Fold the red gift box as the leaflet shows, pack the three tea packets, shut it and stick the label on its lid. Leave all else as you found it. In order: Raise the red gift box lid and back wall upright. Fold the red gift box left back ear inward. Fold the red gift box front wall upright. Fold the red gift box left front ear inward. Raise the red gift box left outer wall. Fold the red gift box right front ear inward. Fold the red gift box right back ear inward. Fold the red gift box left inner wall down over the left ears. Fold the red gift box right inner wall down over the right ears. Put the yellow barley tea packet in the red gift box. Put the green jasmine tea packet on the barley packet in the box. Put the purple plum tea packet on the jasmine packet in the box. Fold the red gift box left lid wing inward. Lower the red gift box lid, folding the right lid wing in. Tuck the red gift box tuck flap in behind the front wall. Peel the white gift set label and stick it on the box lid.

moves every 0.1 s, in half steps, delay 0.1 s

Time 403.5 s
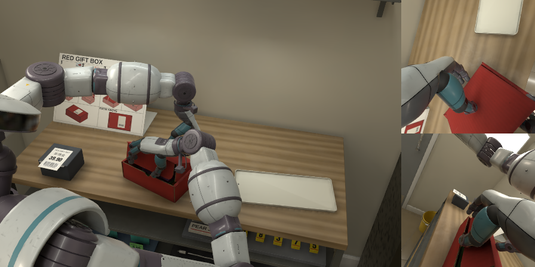C536 R456736526463590522417458536069t522513654i530603655m506603654e528740409 L482739553449579465436438455070t522488654i530400654m506397654e381667542

R504500497522512489500t497499499 L498522499t499498499i500499500
R500502496518508492500 L498520499i500503500m500501500
R497502496517506494500 L498518499t500495500i500505500m500502500
R496502495517508494500 L498518499
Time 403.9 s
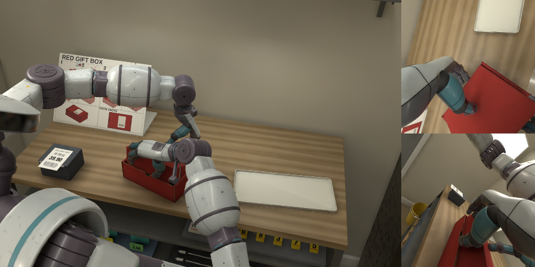C536 R457736525473588540417458536070t522513653i530603655m506603654e529741401 L482742552449579465436438455071t521490653i530399655m506397654e381668542

R495498488512506495500 L498518499t501493500i500504500m500502500
R491494479506502497500 L496518498
R489492474t496500500 L496518498500502500500i500503500m500502500
R488492473t500500501 L498516499i500503500m500502500
